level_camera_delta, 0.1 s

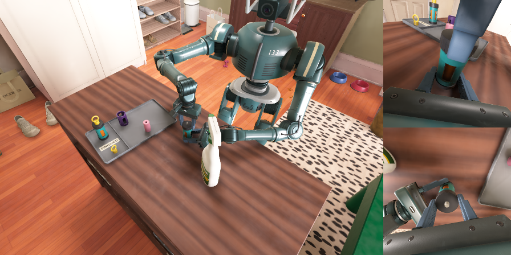R -20 704 649, 0 100 0, -91 0 41, 47. L -20 785 648, -89 36 28, 31 0 95, 46. Base. Camera 800, 0 75 67, 100 0 0

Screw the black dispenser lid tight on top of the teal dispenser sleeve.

R499501499500553501492 L500507500499500498491 B500500500
